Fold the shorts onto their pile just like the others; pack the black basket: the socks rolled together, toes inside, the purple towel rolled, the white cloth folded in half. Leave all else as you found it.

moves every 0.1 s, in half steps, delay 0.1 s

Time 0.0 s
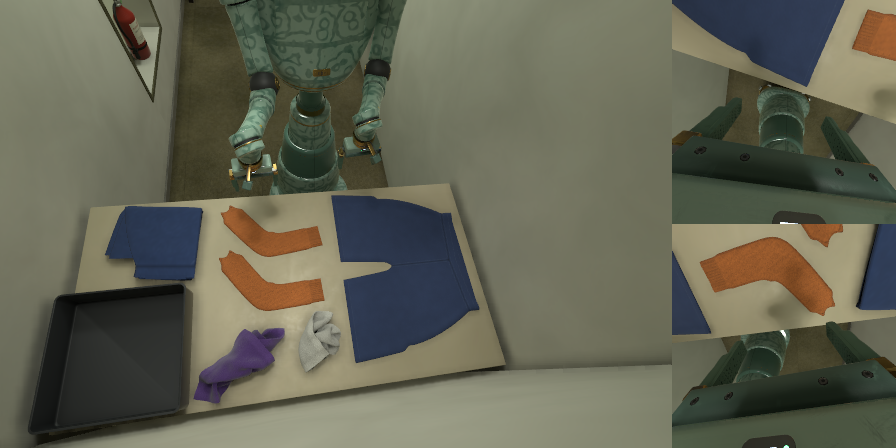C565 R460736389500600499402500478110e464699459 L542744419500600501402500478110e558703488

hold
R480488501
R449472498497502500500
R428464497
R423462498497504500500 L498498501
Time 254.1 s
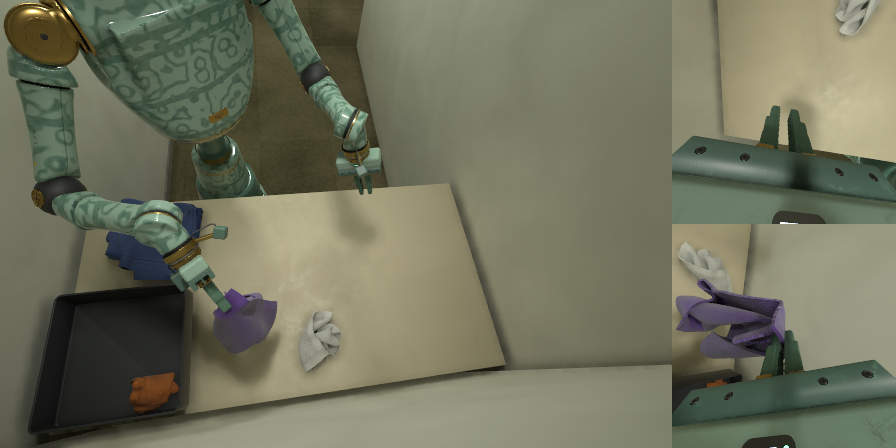C565 R459683282554557438537418457004e365674341 L541703367531590471407535507013e504679447

hold
hold
hold
B500503498
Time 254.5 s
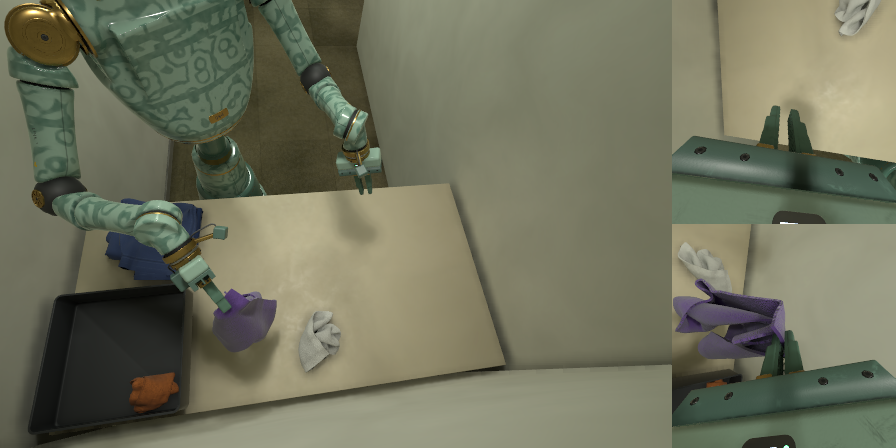C565 R459683282554557438537418457004e365674341 L541702367531590471407535507013e504679447

R500498500 B500508493
B500515486
B499522480
B499528475
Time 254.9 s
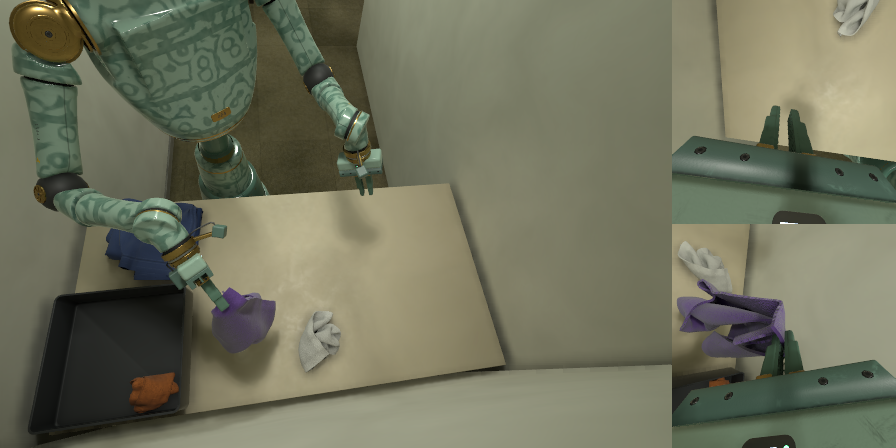C565 R458683283553557437536418456004e365674344 L542702366531590470407535510013e506679447

B500534470
B500539465
B500544460
B500548456
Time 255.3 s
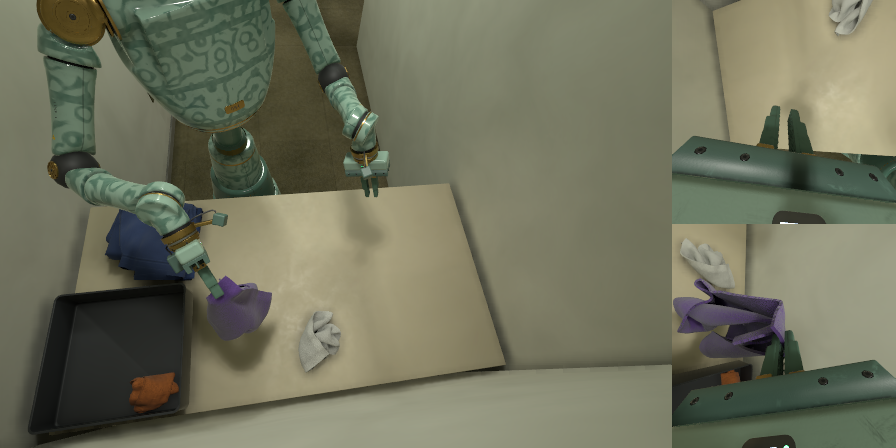C565 R454683291545557431531418452004e368674363 L546702364527590467409535520013e521679448

B500552454
B500554452
B500556450
B500555450
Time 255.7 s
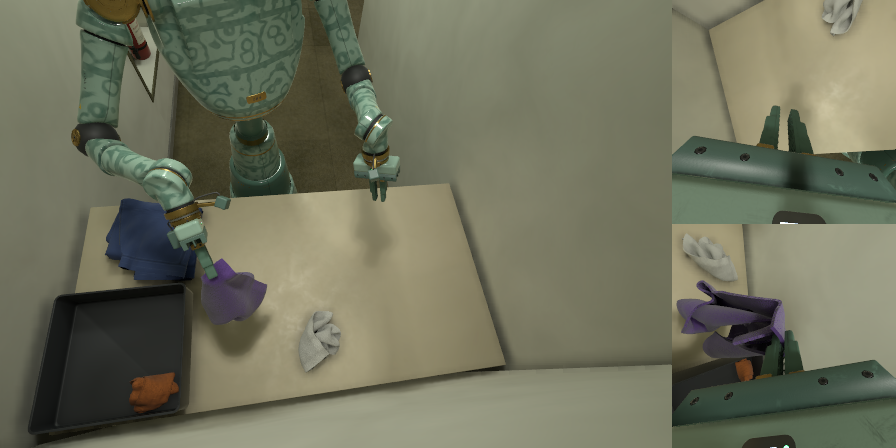C565 R450683301536557426524418449004e373674380 L551702361523590464412535532013e534679448

B501555451
B501555451
B500553452
B500550454
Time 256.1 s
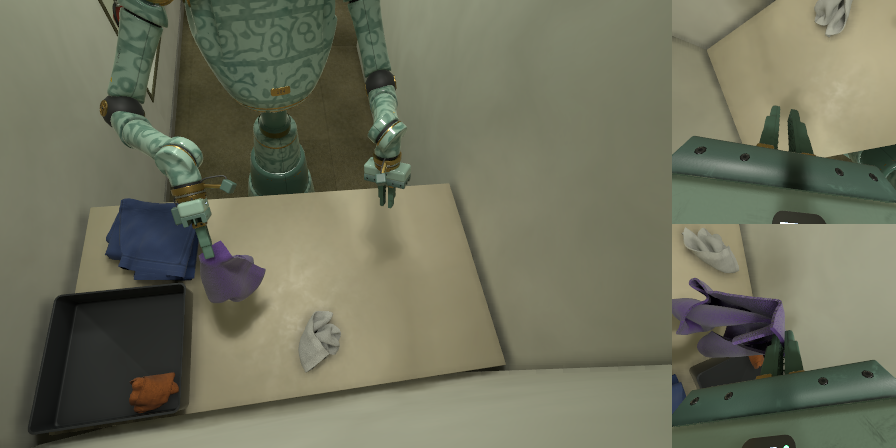C565 R447683312525557421517418446004e383674402 L556702356517590461417535544013e552679445

B500547458
B500542463
B499537467
B499532471
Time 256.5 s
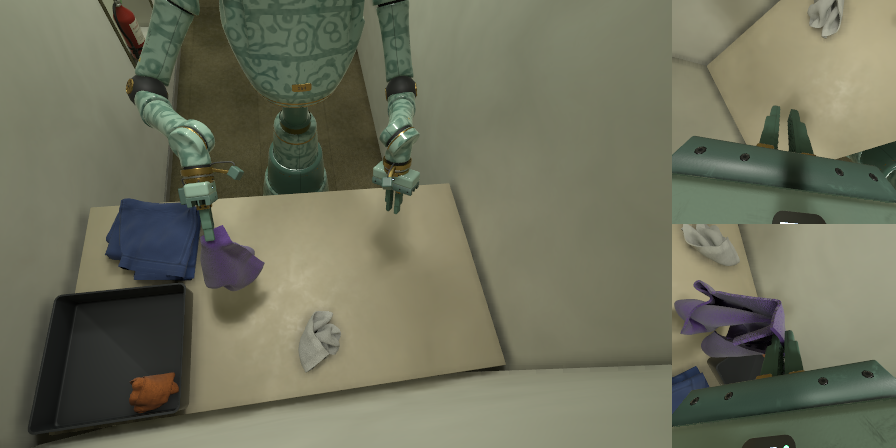C565 R446683322514557419509418444004e396674422 L559702352512590459424535555013e570679439

B500526476
B500520482
B500513489
B500506495
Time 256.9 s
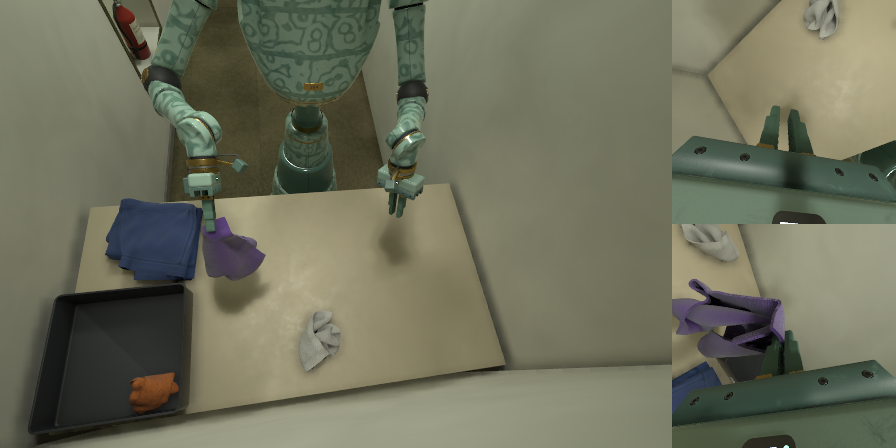C565 R446683326509557418506418444004e402674429 L561702349509590458427535559013e576679436

R496500501502500499500
hold
R498498501500500500500
hold
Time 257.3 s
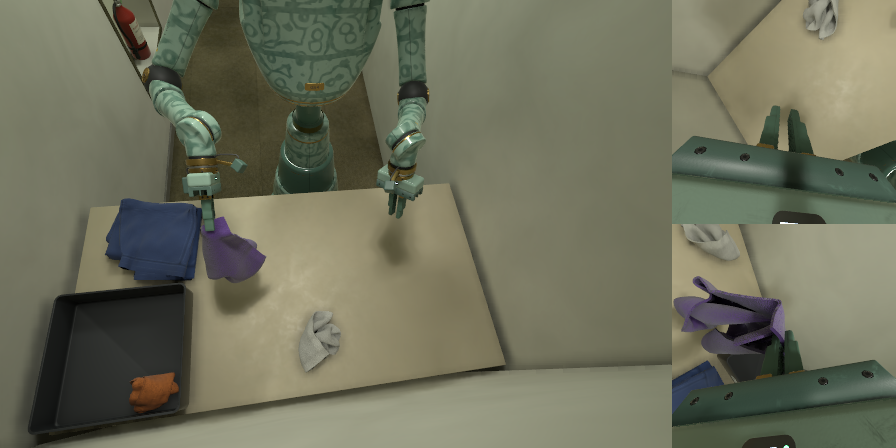C565 R445683326509557419506418443004e402674429 L560702349509590458428535560013e576679436

hold
hold
hold
hold
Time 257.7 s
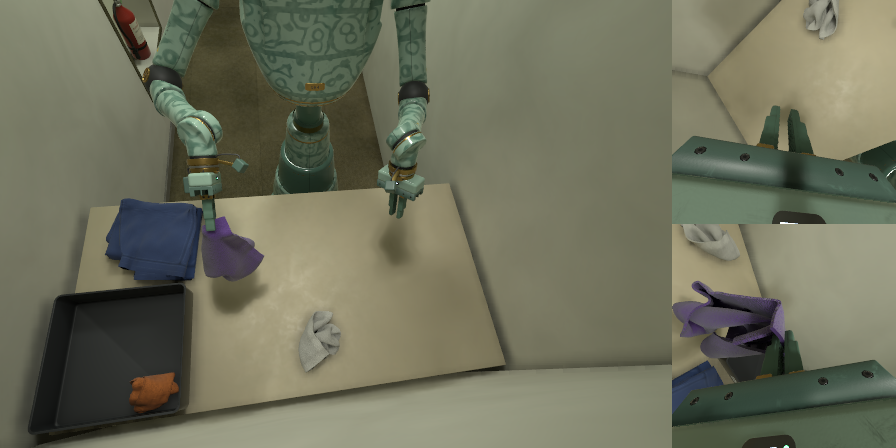C565 R445683326509557418506418443004e402674429 L561702349509590458428535560013e576679436

hold
hold
hold
hold
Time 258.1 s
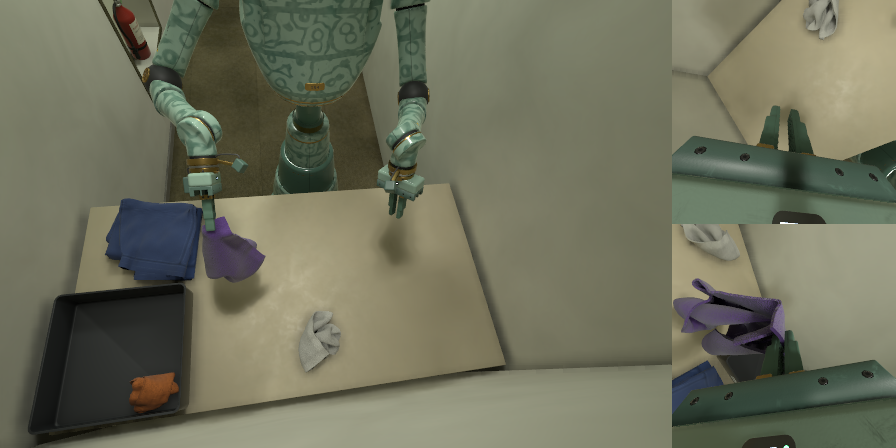C565 R445683326509557418506418443004e402674429 L561702349509590458428535560013e576679436

R508498506 L492504509503496513503
R516496510500498500500 L486510517506490526506
R523496512503496500500 L481514521510488531500
R523496512503496500500 L481512521510488531503
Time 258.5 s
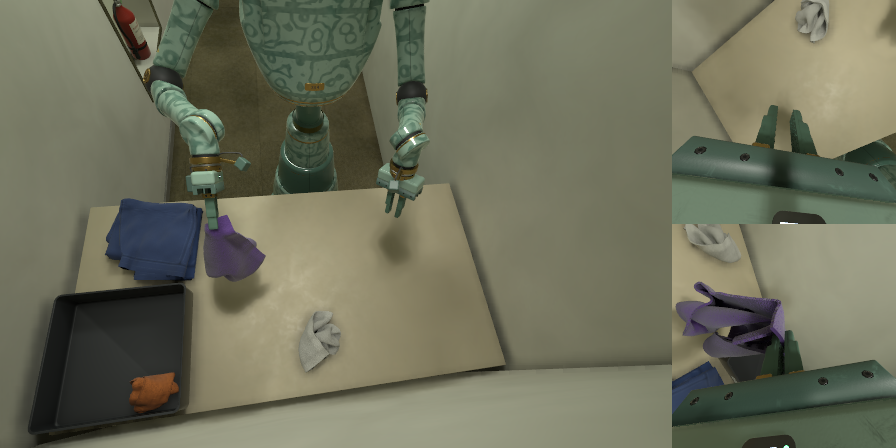C565 R448682328510558419507418443004e403674429 L558704352498593462420521556019e575681438

R522496511 L480512519508488532500
R519496510500498500500 L481512518507488531504
R520494512502496499500 L481512518509488529500
R520496512503496500500 L481510521510488531503
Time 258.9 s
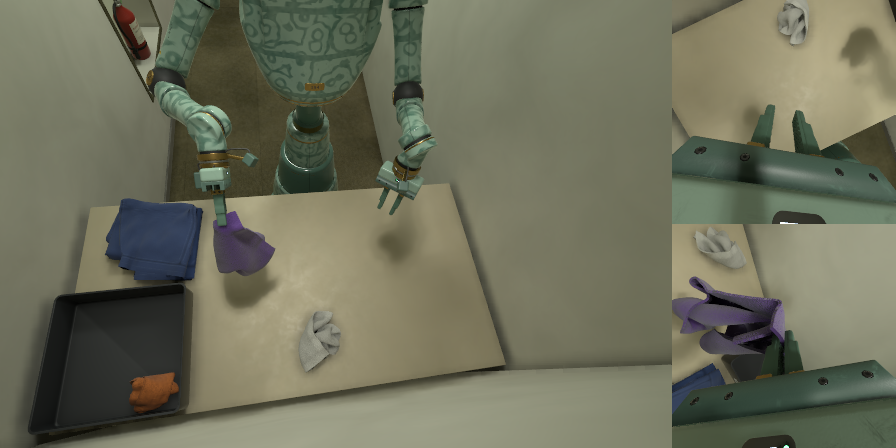C565 R453682330512559420508419442004e404675429 L554707356480592467413498549026e573683441

R520496512501496502500 L481510521508488532500
R522496511 L482512520507488531503
R522496511503498500500 L481510518507488531500
R520496512503496500500 L481508518510490531503
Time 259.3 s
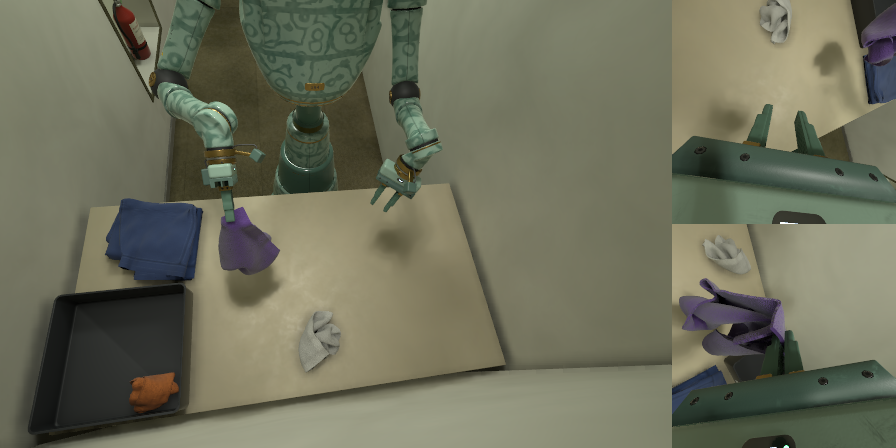C565 R457681332513560421510420441004e406675428 L550709360461587469412475540032e572686445

R520496512 L483508517510490531500
R520496512502496499500 L483510517507488531503
R522496511 L481508518507488531500
R520496512501496502500 L482508520508488532503
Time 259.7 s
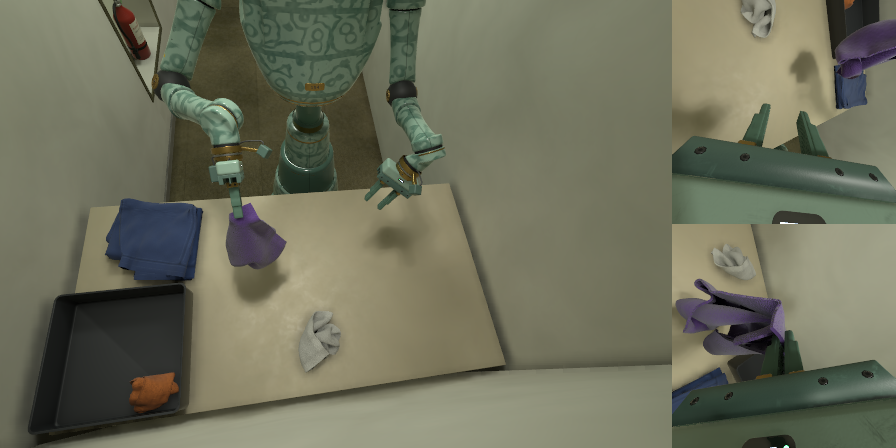C565 R461681335516560422511420441004e407676428 L546711363447579471416455531038e571688448

R520496512 L483508517510488531500e485512520
R520496512503498500500 L483508517509488529503e482512520
R520496512503496500500 L483508517507490531500e485512523
R520496512 L483506517507490531504
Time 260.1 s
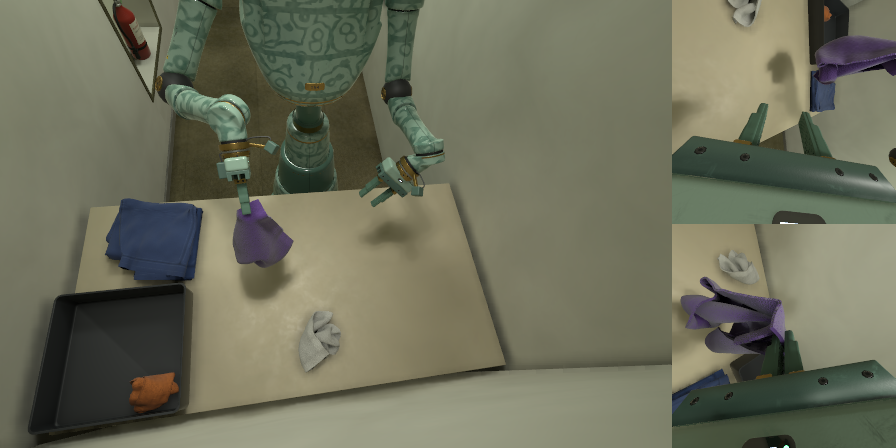C565 R465680337517562423513421440004e409676427 L542713367432567470427435521044e568691452

R520496512502496499500 L484506518508488532500
R522496511 L484506518508488532503
R522496511501496502500 L484506516509488529500
R520496512 L484508516509488529503
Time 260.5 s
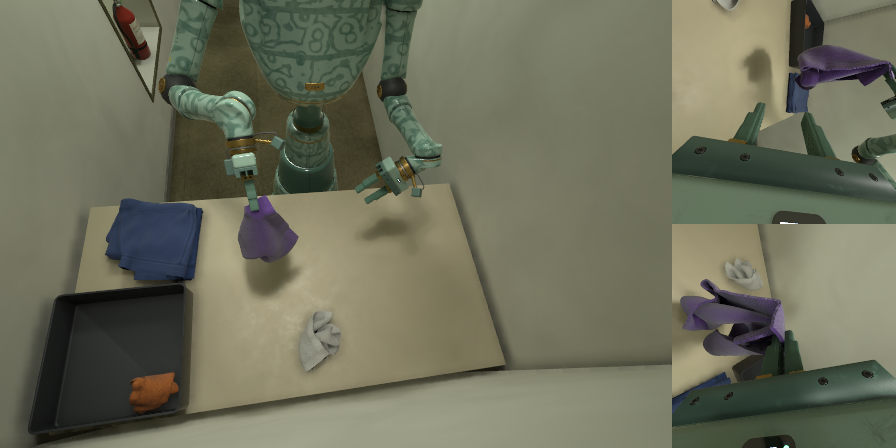C565 R470680339519562424515422440004e411677426 L539714370421552467443419510051e565693458

R520496512503498500500 L484506516508488532500
R520496512503496500500 L486506517508488532503
R522496511 L486506517507488531500e474508522
R520496512501496502500 L484506516507488531503e473506520
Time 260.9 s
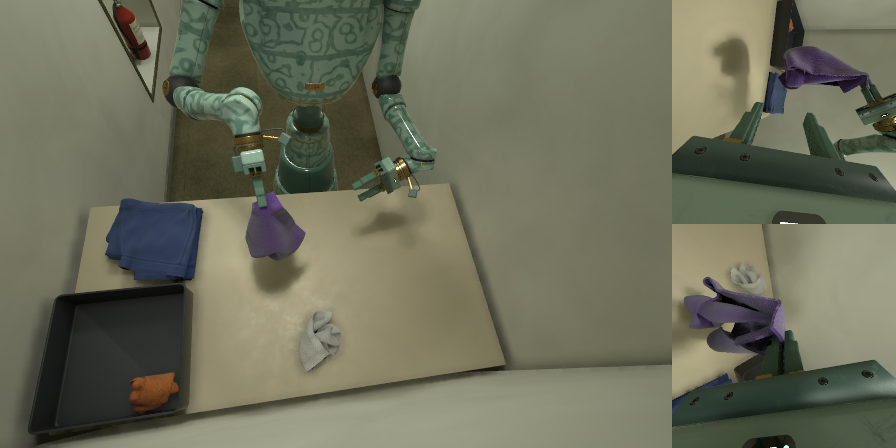C565 R474679342520563425517423439004e414677425 L536716374414535462462407500057e562695463

R520496512 L486506517510488531500e475506520
R519496510502498499500 L489506515507490528500
R514498507502498499500 L494504508504494517500
L497500503
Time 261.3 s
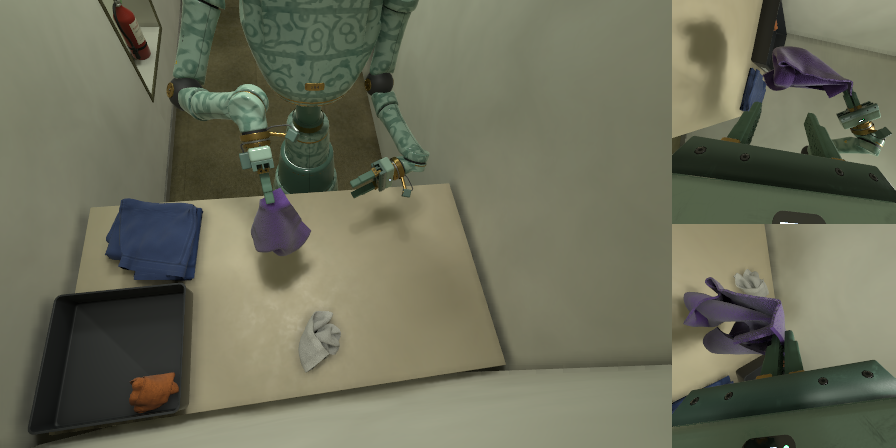C565 R479678344522564426518423438004e416678424 L533717377412518456483402493060e556697467

hold
L500500500500500500500
R498498501
L501498502
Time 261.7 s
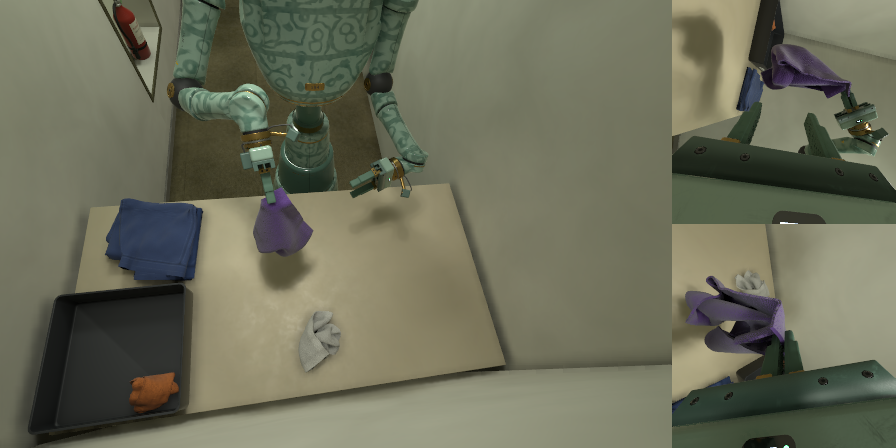C565 R479678344522564427518423438004e417678424 L532717377412517456485402492060e556697468

hold
hold
hold
hold
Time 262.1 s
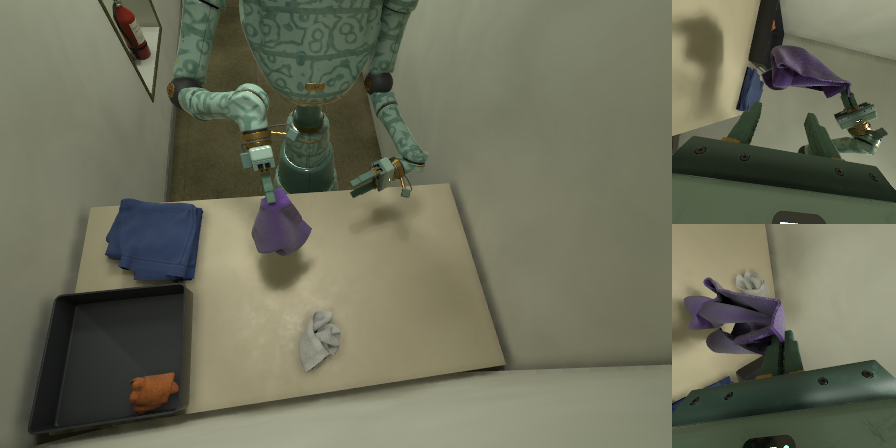C565 R479678344522564427518423438004e417678424 L533717377412517456484402492060e556697468

hold
hold
hold
hold
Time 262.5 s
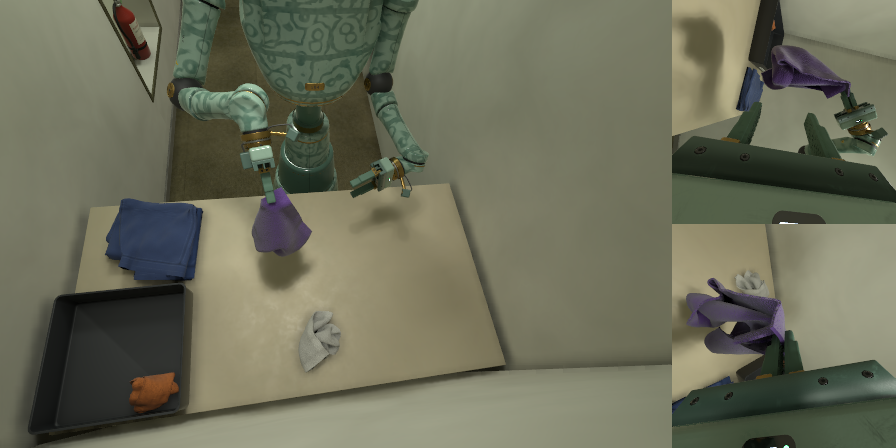C565 R479678344522564427518423438004e417678424 L533717377412517456484402492060e556697468

hold
hold
hold
hold
